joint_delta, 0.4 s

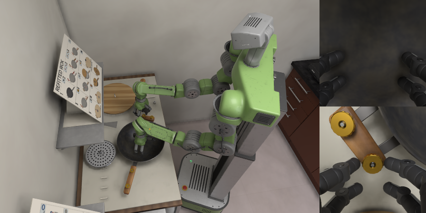R joints -19 9 58 31 42 -122 -2, 556 -33 101, 0 0 -100, 46 89 1, 29, tips 19 -23 146, 18 22 146, -18 21 147, -18 -22 147. L joints -4 -16 63 48 39 -116 -46, 489 169 30, 1 0 -100, -3 100 0, 70, tips 18 43 147, 18 -43 146, -18 -43 147, -18 42 147. Torso joints 775. Base. Camera 200 825 1327, 16 -61 -78, -96 -29 2

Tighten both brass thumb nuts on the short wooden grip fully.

R500505496497499501500491t500506500i500498501m500492500r500508500 L500505483495491514490502t500500500i500498502m500500500r500505501 T499 B500500500
